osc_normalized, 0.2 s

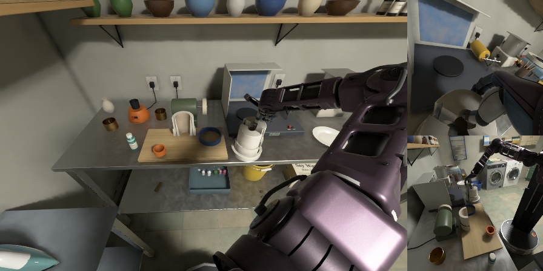R 365 -588 158, 26 1 -97, 5 -100 0, 31, tips 12 16 105, 20 59 106, 5 59 105, -9 36 47, -18 35 42. Base. Head -40 43. Camera 114 -58 572, 56 -47 -68, -64 -77 0

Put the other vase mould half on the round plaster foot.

[0.000, 0.026, -0.017, 0.008, 0.011, 0.000, 0.61, 0.000, 0.000, 0.000, 0.000, 0.000, 0.000, 0.000, 0.000, 0.000, 0.000, 0.000, 0.000, 0.000, 0.000, 0.000, 0.000, 0.000, 0.000, 0.000, 0.000]
